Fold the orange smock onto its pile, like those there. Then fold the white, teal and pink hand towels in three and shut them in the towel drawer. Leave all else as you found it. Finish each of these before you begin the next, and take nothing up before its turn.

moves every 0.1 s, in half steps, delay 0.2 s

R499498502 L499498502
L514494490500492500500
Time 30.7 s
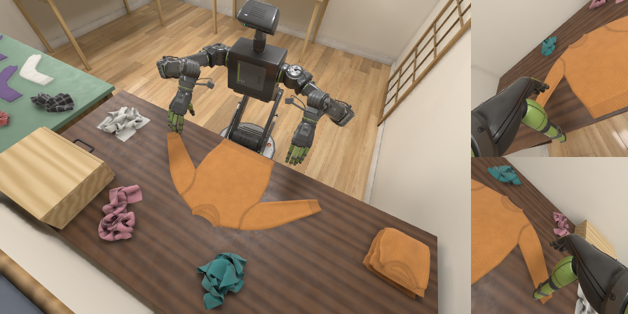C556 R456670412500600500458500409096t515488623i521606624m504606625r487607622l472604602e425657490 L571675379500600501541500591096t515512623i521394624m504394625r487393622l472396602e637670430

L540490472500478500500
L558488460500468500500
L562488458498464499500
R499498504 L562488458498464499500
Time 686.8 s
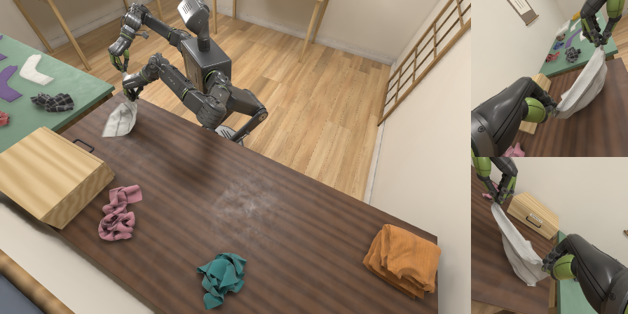C556 R369661490486597478446474420000t516538625i521552626m504551626r487547622l472549609e371641593 L395662442474597499596526503000t515457623i522451625m504454625r487453622l472451609e487635390

B495504505
R502498501 B488509513
B479516523
B470522532
B462527539
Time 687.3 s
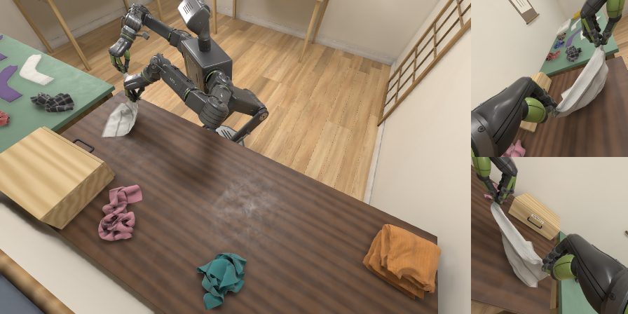C556 R372661487487597478448474419000t516538625i521552626m504551626r487547622l472549609e374640588 L400662439475597498597526505000t515457623i522451625m504454625r487453622l472451609e497635390

L508498499 B456531545
B452534550
B448537554
B446538556
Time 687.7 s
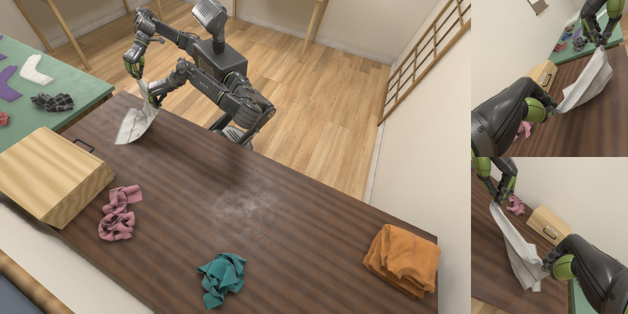C556 R395661475489597477457474414000t516538625i521552626m504551626r487547622l472549609e384640577 L427662430474597496595526515000t515457623i522451625m504454625r487453622l472451609e525635391

Lt506462477 B445538557
Li496525486 B446538557
B447537555
B450535552
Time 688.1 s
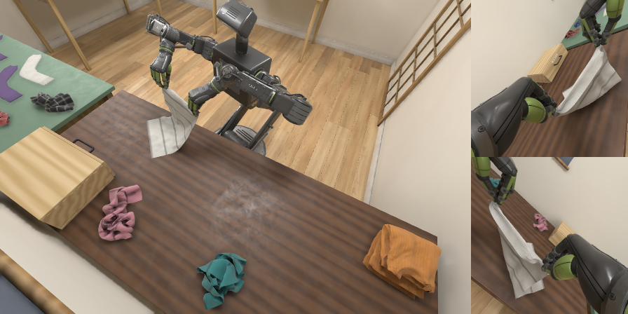C556 R436661458493597475474474407000t517538625i521552626m504551626r487547622l472549609e409640554 L477662420476597491591526533000t515457623i522450625m504454625r487453622l472451609e585635402

B456531546
B462527540
B470522532
B477517525
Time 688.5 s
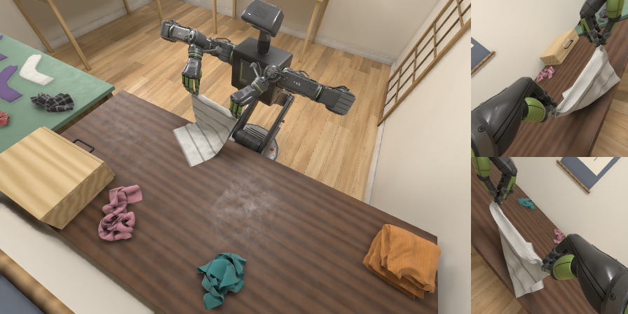C556 R468661451496597474487474404000t517538625i521552626m504551626r487547622l472549609e424641544 L513662419477597488585526545000t515456623i522450626m504454625r487453622l472451609e617635414

B485511516
B494505507
hold
hold
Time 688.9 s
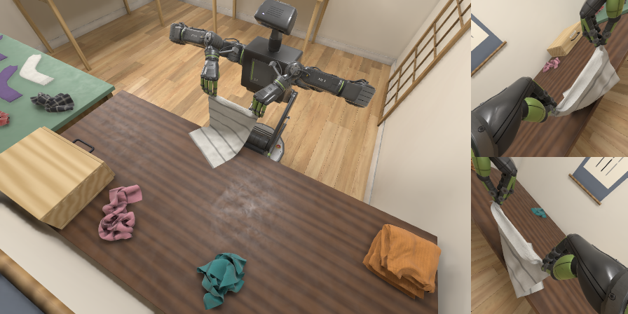C556 R486660450498597474494474404000t517538625i521552626m504551626r487547622l472549609e435641539 L534662422478596486582526551000t515456623i522450626m504454625r487453622l472451609e637635424

hold
hold
hold
hold
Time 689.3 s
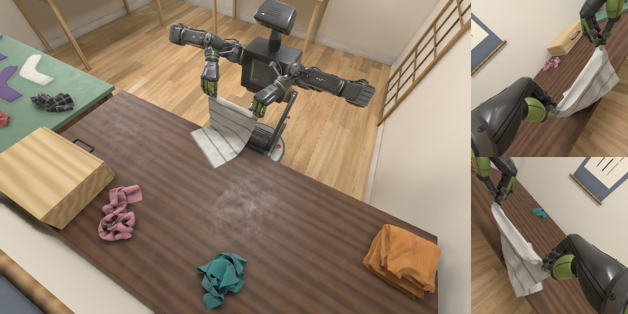C556 R485661449499597474494474404000t517538625i521552626m504551626r487547622l472549609e435641538 L533662421478597486582526552000t515456623i522450626m504454625r487453622l472451609e638635424

hold
hold
hold
hold
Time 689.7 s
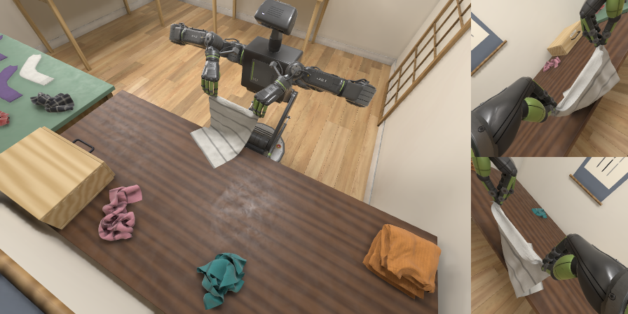C556 R486661449499597474494474404000t517538625i521552626m504551626r487547622l472549609e435641538 L533662421478597486582526552000t515456623i522450626m504454625r487453622l472451609e638635424

hold
hold
hold
hold
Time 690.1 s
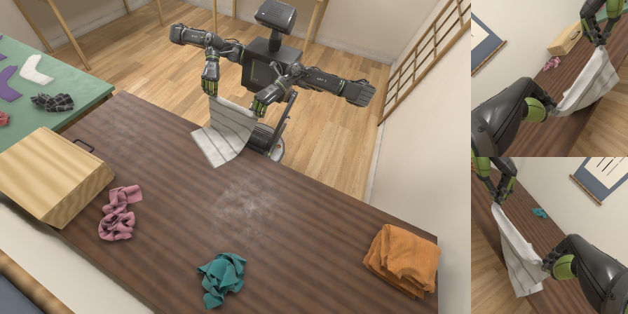C556 R486661449499597474494474404000t517538625i521552626m504551626r487547622l472549609e435641538 L533662421478597486582526552000t515456623i522450626m504454625r487453622l472451609e638635424

hold
R503472502496500499500 L505472503498500503500
R507446505492500501500 L508446506495500507500
R510434507490500503500 L510434507494498508500
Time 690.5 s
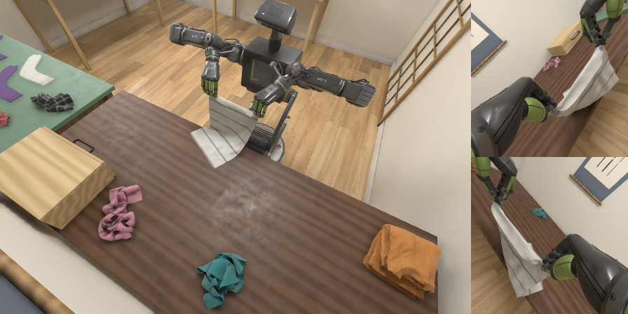C556 R486660449499597474494474404000t517538625i521552626m504551626r487547622l472549609e436640539 L533662421478597486582526552000t515456623i522450626m504454625r487453622l472451609e638635424

R510434507490498500500 L510434507494498508500
R507436505490498500500 L510436507494500508500
R507436505490500500500 L507436507494500508500e508482513
R507434505489500502500 L508436506494498508500e507480515
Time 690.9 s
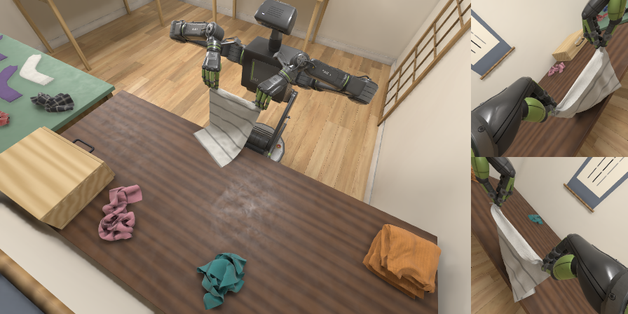C556 R487647450499594467495467406000t517538625i521552626m504551626r487547622l472549609e437636539 L535648422472594482579533551000t515456623i522450626m504454625r487453622l472451609e640632426

R508436506489500502500 L508436506494498508500e505480513
R509436504490498500500 L510436507494500508500
R508436503490498500500e512474501 L509436509493500510500
R507438505490500500500 L508438506493498510500
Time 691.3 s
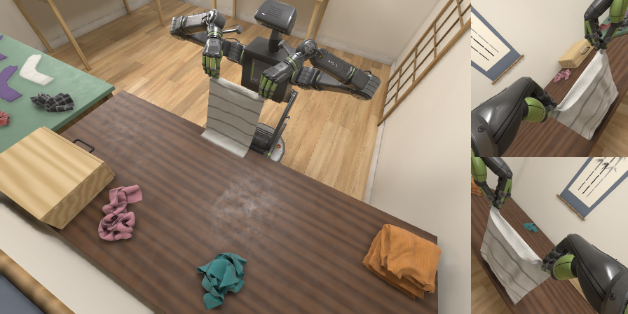C556 R489633451498591459495459409000t517538625i521552626m504551626r487547622l472549609e439631538 L536634423467592478577540550000t515456623i522450626m504454625r487453622l472451609e641628429

R507440505489500502500 L507440505494498508500
R505462503 L504462505
L500486503
hold
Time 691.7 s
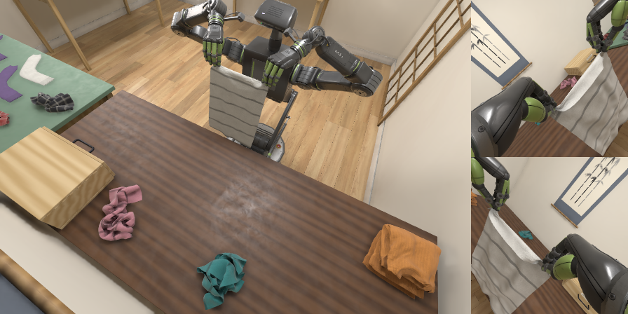C556 R490620451498588453496453412000t517538625i521552626m504551626r487547622l472549609e441627538 L538621424461588474574547549000t514456623i522450626m504454625r487453622l472451609e641625431

hold
hold
hold
hold
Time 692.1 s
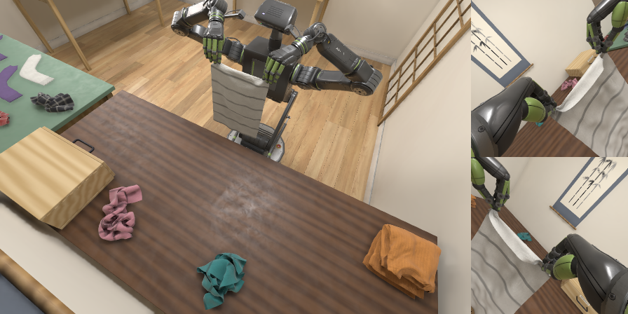C556 R490620451498588453496453412000t517538625i521552626m504551626r487547622l472549609e441627538 L538621424461588474574547549000t514456623i522450626m504454625r487453622l472451609e641625431

R500498500
L500500497
hold
R500500500
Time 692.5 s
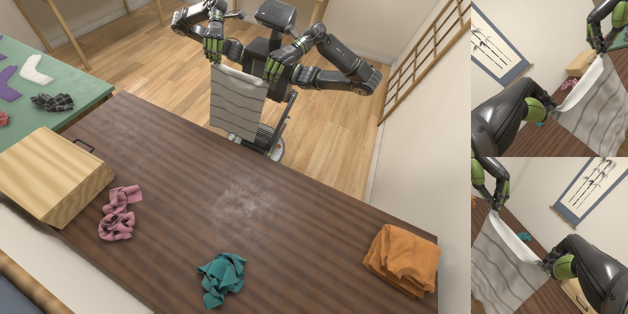C556 R490620451498588453496453412000t517538625i521552626m504551626r487547622l472549609e441627538 L538621424461588474574547549000t514456623i522450626m504454625r487453622l472451609e641625431

hold
hold
hold
hold
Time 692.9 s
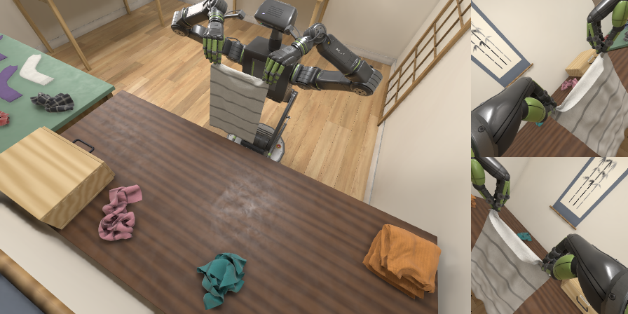C556 R490620451498588453496453412000t517538625i521552626m504551626r487547622l472549609e441627538 L538621424461588474574547549000t514456623i522450626m504454625r487453622l472451609e641625430

hold
R500524497504500501500 L498526499501500498500
R496552495508500499500 L495552497503500495500
R494566491508500499500 L493564493506500492500
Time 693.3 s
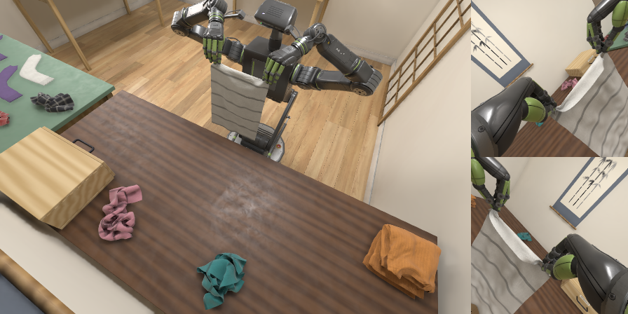C556 R490620451498588453496453412000t517538625i521552626m504551626r487547622l472549609e441627538 L538621424461588474574547549000t514456623i522450626m504454625r487453622l472451609e641626430

R493564493508500499500 L493564493506500492500
R495562494510500500500e493518503 L495564494506500492500e503516492
R496558495510500500500e493516503 L495558497505500493500e503512495
R497534498 L498534499
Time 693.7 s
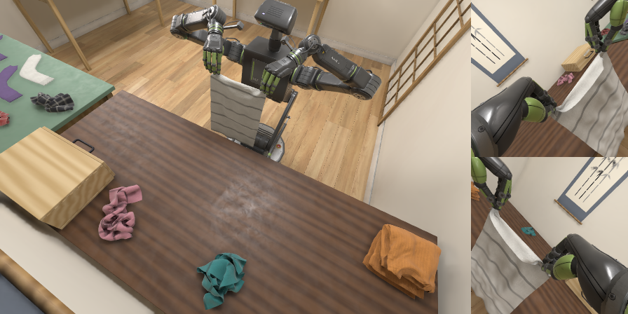C556 R489634449498591459496459409000t517538625i521552626m504551626r487547622l472549609e438633538 L536636422466591478576541550000t514456623i522450626m504454625r487453622l472451609e641630428

R500512500 L500510500501500498500
hold
hold
R499496502
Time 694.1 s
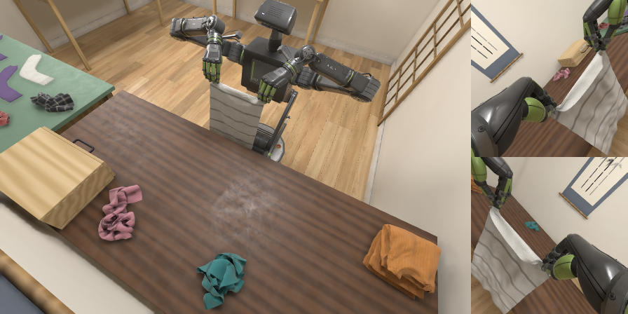C556 R489641448498593462496462407000t517538625i521552626m504551626r487547622l472549609e438634538 L536642422468593479577538551000t514456623i522450626m504454625r487453622l472451609e641631427

hold
hold
hold
hold
